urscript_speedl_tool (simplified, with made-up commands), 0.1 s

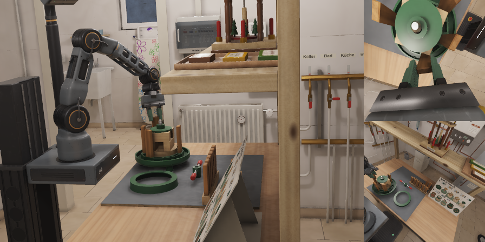R -144 451 2053, 9 97 -25, -94 1 -33, 30. Base. Camera 657, -1 22 97, 100 6 0

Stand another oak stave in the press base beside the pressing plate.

speedl(in_tool([-0.014, 0.005, 0.047, 0.00, 0.00, 0.00]), a=5)
rq_move(201)
set_base([0.000, 0.000, 0.00])
